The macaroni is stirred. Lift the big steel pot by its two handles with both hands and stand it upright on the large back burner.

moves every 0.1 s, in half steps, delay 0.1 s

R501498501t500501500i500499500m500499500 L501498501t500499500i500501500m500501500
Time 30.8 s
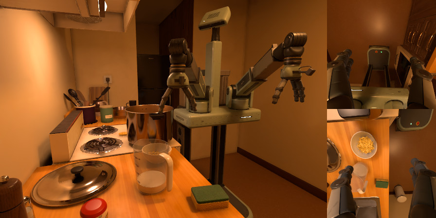C510 R513531422500600500595500531126t500425646i512574647m488574647e522480444 L634524431500600500405500469126t500575645i512426647m488426647e636473454

R494496506500506500500t500512500i500488500m500488500 L492502497500504503500t500488500i500512500m500512500
R484496515500516503500 L476510493501508507500i500512500m500512500
R469492528500532506500t500511499i500489499m500489499 L451520487501514516500t500489500i500511500m500511500
R454490542499548507500t500507499i500490499m500490499 L428528484501520521500t500493499i500511499m500511499
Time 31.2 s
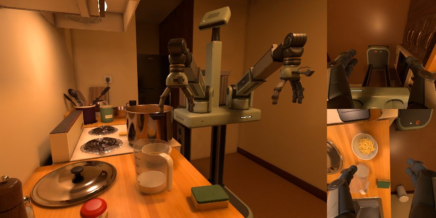C510 R510530425498600500598502520105t500438646i512560647m488560647e521479446 L628526430495600501403495474107t500562646i512439647m488439647e634474453

R439488558499566510500t500506500i500491500m500491500 L398538482503528528500t500494500i500511500m500511500
R426486573497580511500t500506500i500495500m500495500 L374544481504534535500t500494500i500511500m500511500
R422486583497590514500t500506500i500496500m500496500 L356548485505538542500t500494500i500512500m500512500
R420486590497594514500t500503501i500493500m500493500 L346546489505538548500t500493500i500512500m500512500
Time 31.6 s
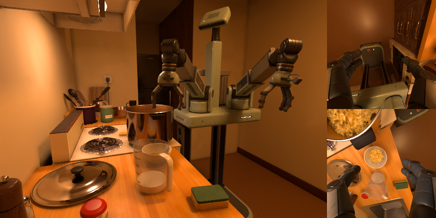C510 R497528437492600500596508474091t500445646i512553647m488553647e515478455 L607533427475597506403476493085t500555646i512453647m488453647e627481447

R424488594497596514500t500501500i500498500m500498500 L344544496504538550500t500492500i500512500m500512500
R429488598494598514500i500498500m500498500 L342538502505536551500t500491500i500512500m500512500
R434490601494598514500t500502499i500502500m500502500 L342534507507532552500t500491500i500505500m500505500
R440492601494596517500 L340530514508530554500t500491500i500505500m500505500
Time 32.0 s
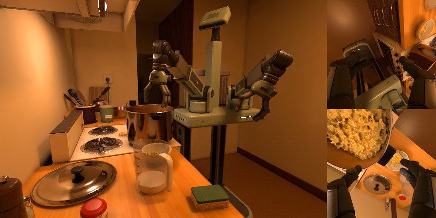C510 R486527452486599503571512431087t500446646i512550647m488550647e508478468 L582539427454587516413452509066t500546646i512464647m488464647e616492441

R444494603494596517500t500501500 L340526520508528557500t500491500i500503500m500503500
R448496604494596517500 L341522524509526558500t500494500i500501500m500501500
R454496607494596517500 L340516528511522559500t500493499i500508499m500508499
R458498609493596518500 L340512531514520562500t500495500i500501500m500501500
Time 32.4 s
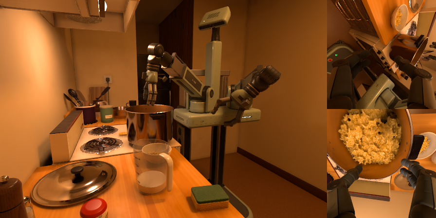C510 R476526470480598509521513403088t500447646i512552647m488552647e504479480 L554543431432567529435426518054t500538646i512467647m488467647e603505437

R464498609493596518500 L340508534515516564500t500491499i500507499m500507499
R468500610491596520500 L340506537518514567500t500498500i500498500m500498500
R474500610493596521500 L351504534521508564500
R479502610493594521500 L368502532522504560500
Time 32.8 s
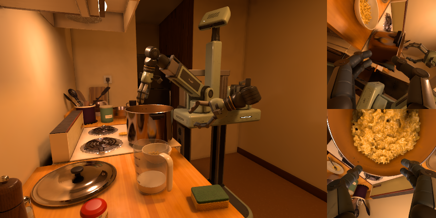C510 R470527489477596516465507407088t500447646i512552647m488552647e501480492 L527544437416536541467407514047t500532645i512469646m488469646e588522435

R485502610494594523500 L395500525521500550500
R489504612494594523500 L421500516517498540500t500501500
R495504603494588523500 L449500511513498527500
R501504592496578521500
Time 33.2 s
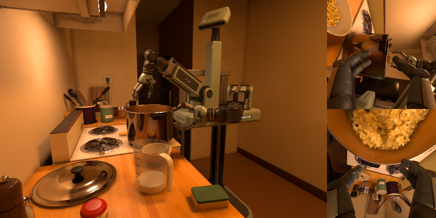C510 R467528508476594525421497439088t500447646i512552647m488552647e501483503 L511544441411509544492400504049t500534645i512468646m488468646e577536436

R504502572497564517500 L491500503
R502500554498548513500
R501498535500532508500
hold
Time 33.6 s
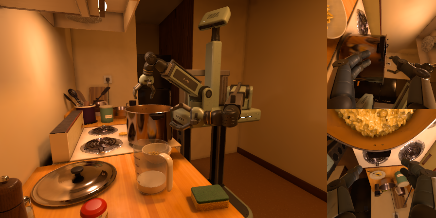C510 R467528519478592532406488468088t500447646i512552647m488552647e501484509 L510544441410506544494400503049t500534645i512468646m488468646e576538437

hold
hold
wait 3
L504496499
L506494500
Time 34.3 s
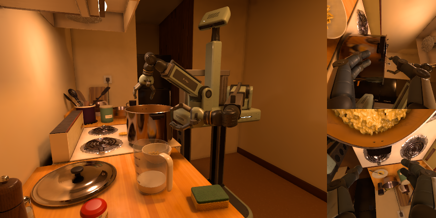C510 R467528519478592532406488469088t500447646i512552647m488552647e501484509 L510544441410506544494400503049t500534645i512468646m488468646e576538437

hold
hold
hold
R501510499500500497500t500504500i500496500m500496500 L490498504t500496500i500504500m500504500
R500524497501500496500t500508500i500495500m500495500 L477498511t500495500
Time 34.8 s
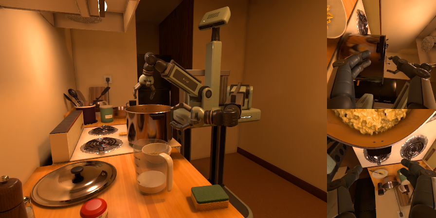C510 R467528519478592532406488469087t500447646i512551647m488551647e500485509 L510543441410507544494400503049t500533645i512468646m488468646e576537437

R499546496503498489500t500504500i500497500m500497500 L459500521i500504500m500504500
R499560496506498486500t500509500i500493500m500493500 L449500525t500499500i500501500m500501500
R499562496504498484500t500499500i500500501m500500501 L447500526t500493498i500506499m500506499
R500556497504498487500t500504500i500494500m500494500 L456500521t500496500i500504500m500504500
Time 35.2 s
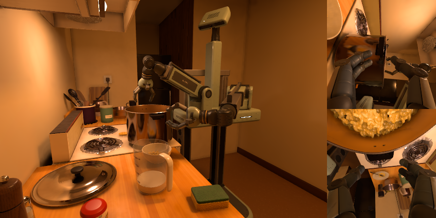C510 R467538518485593534405496468073t500455646i512545647m488545647e497491508 L502544445410507544494400503040t500529645i512472646m488472646e569537440

R500542497t500499500 L469500517t500496500i500504500m500504500
R501530499501498496500t500502500 L479500513t500497501i500503501m500503501
R501516499t500503500i500495500m500495500 Lt500497501i500504501m500504501
Rt500504500i500495500m500495500 Lt500496500i500504500m500504500
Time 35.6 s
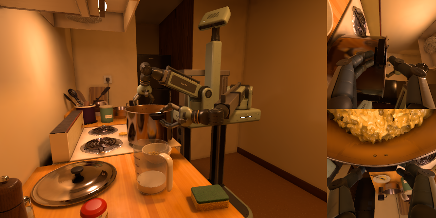C510 R467544518488593535405500467070t500455646i512542647m488542647e495496507 L497544447410507544494400503031t500524645i512476646m488476646e565538442

Rt500504500i500495500m500495500 Lt500495500i500505500m500505500
R503498500t500505500i500495500m500499500 Lt500495500i500506500m500506500
Rt500500499i500495500 Lt500495500
Rt500499500i500495500 Lt500495500i500505500m500506500
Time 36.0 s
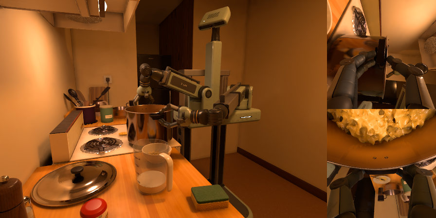C510 R467544518488593535405500467062t500459646i512536647m488540647e495497507 L497544447410507544494400503020t500518645i512482647m488479647e565538442

Ri500499500 Lt500495500i500506500m500501499
Rt500514499i500492499m500491499 Lt500495500i500501499
Rt500526495i500483496m500482497 Lt500499500i500502499m500504499
Rt500533491i500476494m500475495 Lt500489495i500511495m500513496
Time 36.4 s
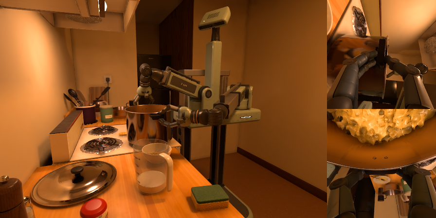C510 R467545518488593535405500467058t500460646i512533646m488538647e495497507 L497544447410507544494400503016t500514646i512483647m488479647e565538442

R503496500500500500500 Lt500480489i500520492m500522492
Rt500532491i500476494m500474494 Lt500473484i500525489m500527489
R503490497t500531491 L500492500t500474485i500523490
R503484497 L500484500
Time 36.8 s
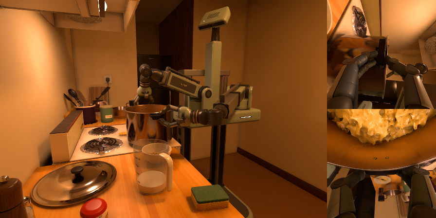C510 R467545519489593536405501468054t500463645i512531646m488536647e495497507 L497544448410507544493400503013t500513645i512485646m488480647e565537442

R501476496 L500472500
R497464494499496501500 L500458500501498504500t500476486
R494456494 L499448501i500525489m500529488
R493454496500494503500 L497444503m500530488
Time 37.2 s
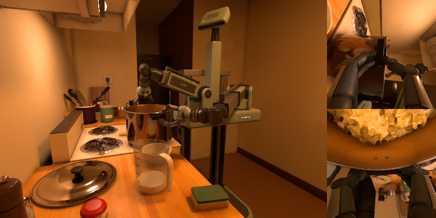C510 R466544518489593536405501468054t500463645i512532646m488536647e494495507 L496542447410508543492400503013t500507642i512479648m488475648e565534442

R496462499 L499446504
R501460496
hold
hold
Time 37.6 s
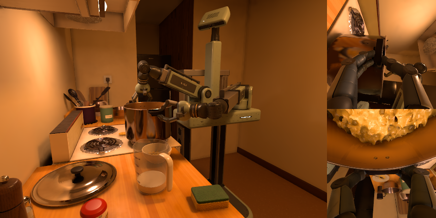C510 R464539518488592536406501467054t500463645i512532646m488536647e493492506 L496537447410508543492400503013t500507642i512479648m488475649e565531442

hold
hold
R493474496499494501500 L497470506501498504500
R480464491499490501500 L491460506501496504500
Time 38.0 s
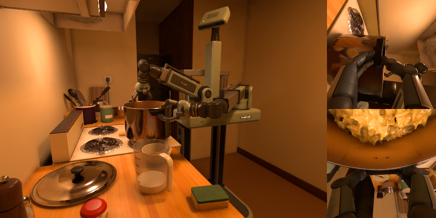C510 R464538517488592536406501466054t500463645i512532646m488536647e493491506 L496537447410508543492400503013t500506642i512479648m488475649e565531442

R459454487499486501500 L483450506500494506500
R441450480499482501500 L475446505501492507500
R417448473497476503500 L465444507501488507500
R398448465497470503500 L456444510501486507500
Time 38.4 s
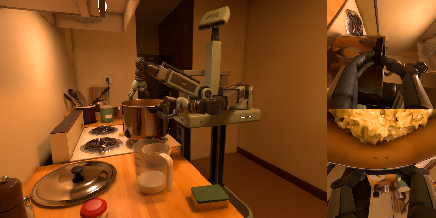C510 R455534515486593535409502459054t500463645i512532647m488536647e485487504 L492532447408508538492400503013t500506642i512479648m488475649e563526445

R386452461497466503500 L449450511500484506500
R382458460497466503500 L446456514501484504500
R380466455497464503500 L443464514503484506500
R382472454499464504500 L442468515503484506500
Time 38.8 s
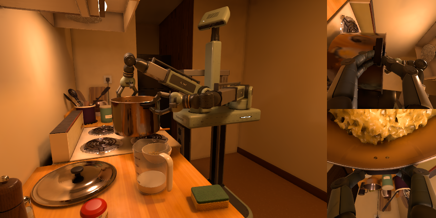C510 R437530509481593532416501446053t500463645i512532647m488535647e468482499 L484528448405509530492400503012t500506641i512478648m488474649e557522450

R382478451499464504500 L440476517501484507500
R383482450499464504500 L439482518500484506500
R384490448497464503500 L438488519500484506500
R386494447497464503500 L436494521501484504500
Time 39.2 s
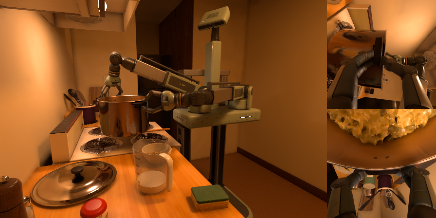C510 R416530501475593528428502431053t500463645i512532647m488535647e452481493 L473528449403508521492400502012t500505641i512478648m488474649e549523457

R390502448497464503500 L436502521501484504500
R399508451497466503500 L439510521501486504500
R414514456497470503500 L446516519500488506500
R432518463497476503500 L456520515500490506500
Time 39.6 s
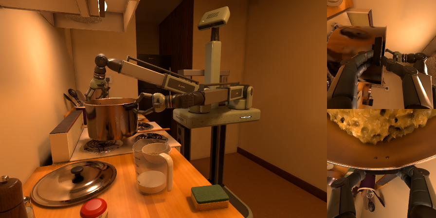C510 R396534492471593523442502419053t500463645i512532647m488535647e436485488 L462532452401508512492400501012t500504640i512477649m488473649e540526464

R451516473497482503500 L467520512500492506500
R468516481497486503500 L480520508500492506500t500487492
R482510487497490503500 L489518506
R493508493499492501500 L496516504
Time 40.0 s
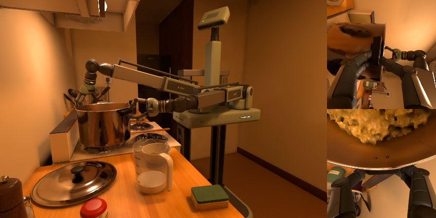C510 R387542487469593519449501414053t500463645i512532647m488535646e430490485 L456538454401507507493400501011t500502639i512477649m488471649e536532467

R500502497 L500512503
R503498500 L503512503
R504496501 L503512503500500503500
R506498500 L501512501
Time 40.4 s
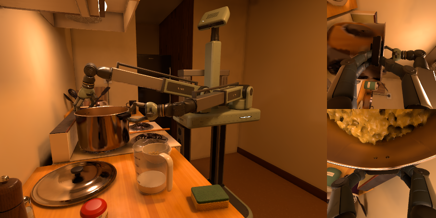C510 R386545487468593519450501413052t500464645i512532646m488534646e429493485 L455542454400507507493400500011t500502639i512478649m488471649e536535467

R506498500499496501500 L503512500
Lt500485491i500528487m500533487
Lt500483490i500526488m500531487
Lt500483491i500525489m500530488
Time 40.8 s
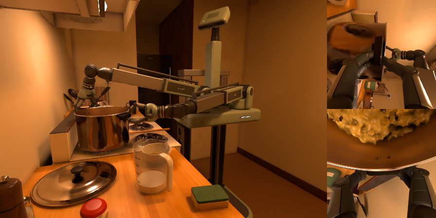C510 R385546487468593519450501413047t500467644i512531646m488531645e428494485 L455543454400506507494400500011t500506640i512481648m488475649e535537467

L503504500
Ri500477493m500482496
R506504497t500513497i500488498m500491499 L503510500t500490496i500512496m500515496
Rt500499500i500500501m500500501 Lt500499500i500499500m500499500
R507502499t500497500i500503501m500503500 L504508499t500502500i500497500m500497500
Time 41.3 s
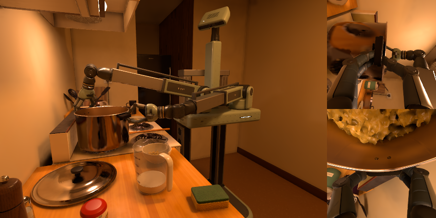C510 R385546487468593519450500413045t500468644i512530646m488530645e428495485 L455543454400506507494400500012t500508642i512482648m488476649e535537467

R509498497t500495500i500504500m500504500 Lt500503499i500495500m500494500
Rt500489501i500511500m500510500 Lt500511501i500489499m500490499
Rt500478501i500525499m500525500 Lt500526502i500482498m500486498
R507488496t500482501m500527499 L509502497t500530502i500486498m500492498
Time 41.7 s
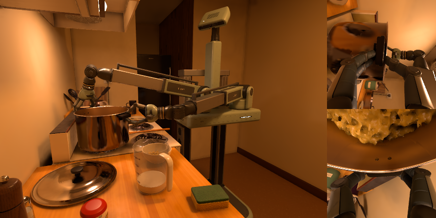C510 R385547487468593518451500413061t500460645i512538647m488539646e428495485 L455544454400506507494400501027t500516643i512475648m488469648e535538467

R503474500500498503500t500488500i500514499m500518499 L520498497t500519502i500492499m500496499
R500456503499500504500i500503500m500504500 L533496496t500506501m500500499
R500438506497500508500m500497501 L551494495m500501500
R507418510497500508500m500496501 L572494488
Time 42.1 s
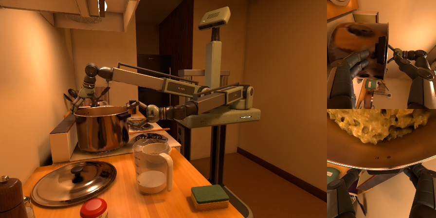C510 R385541487466592517452499412095t500445645i512555646m488558646e429490486 L460544454400506507494400501058t500538645i512464647m488463647e539538467

R522402517497500508500 L596492484t500499500
R544402527m500498500 L608492475
R570414537500500503500 L608490473
R580436542 L591492472
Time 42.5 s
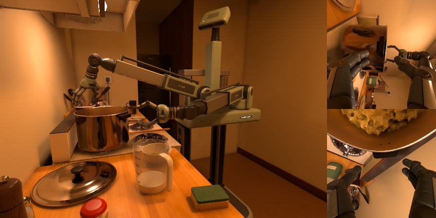C510 R389527490462591516452496412094t500444645i512555647m488556647e436478490 L474543451400506506494400501057t500538645i512464647m488464647e554537465

R576458537 L568494478
R556474526 L543496486
R532486513 L521496493
hold
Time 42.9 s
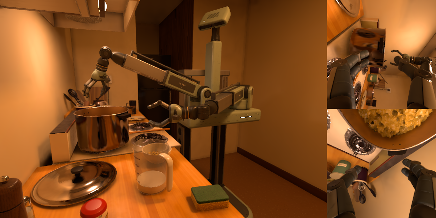C510 R401520497462591516452496412094t500444645i512555647m488555647e446474495 L485543448400506507494400501057t500538645i512464647m488464647e562537463

hold
hold
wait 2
R504496501
R506494500
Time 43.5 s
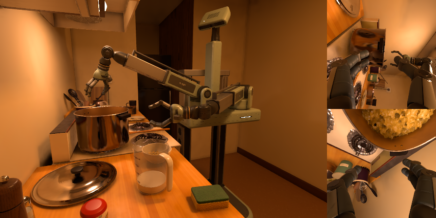C510 R402520497462591516452496412094t500444645i512555647m488555647e447474495 L485542447400506507494400501057t500538645i512464647m488464647e562537463

hold
hold
hold
hold
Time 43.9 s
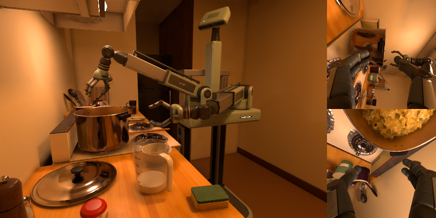C510 R402520497462591516452496412094t500444645i512555647m488555647e447474495 L485542447400506507494400501057t500538645i512464647m488464647e562537463

hold
hold
hold
hold
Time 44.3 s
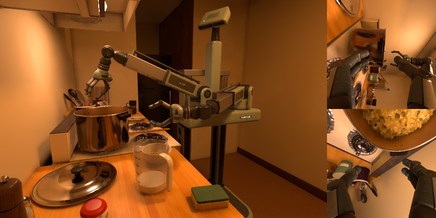C510 R402520497462591516452496412094t500444645i512555647m488555647e447474495 L485542447400506507494400501057t500538645i512464647m488464647e562536463

hold
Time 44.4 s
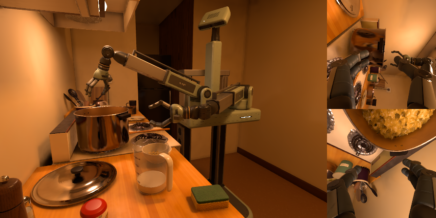C510 R402520497462591516452496412094t500444645i512555647m488555647e447474495 L485542447400506507494400501057t500538645i512464647m488464647e562536463

hold
hold
hold
hold
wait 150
done
